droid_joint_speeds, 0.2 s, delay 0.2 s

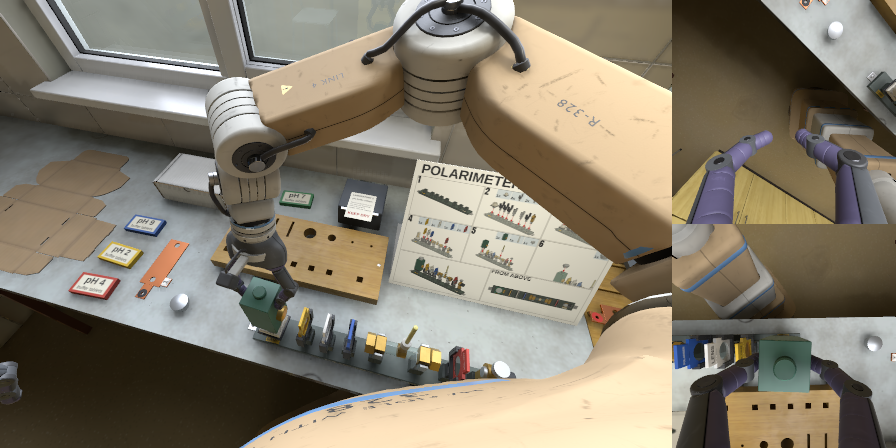R joints 100 -6 -109 82 -61 23 131, 327 13 183, -19 16 -97, 64 77 0, 46, tips 0 -31 146, 0 31 146. L joints 129 55 -121 138 -76 16 -95, 275 331 262, -1 0 -100, 11 -99 0, 26, tips 0 21 146, 0 -21 146. Torso joints 588. Base. Head -22 52. Camera 87 -25 650, 57 -23 -79, -37 -93 0

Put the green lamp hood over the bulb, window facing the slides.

[-0.12, -0.02, -0.06, -0.06, 0.05, -0.08, -0.05, 0.76, 0.000, 0.000, 0.000, 0.000, 0.000, 0.000, 0.00, 0.00, 0.00, 0.00, 0.00, 0.00, 0.00, 0.80, 0.000, 0.000, 0.000, 0.000, 0.000, 0.000, 0.001, 0.000, 0.000, 0.00, 0.00, 0.00]
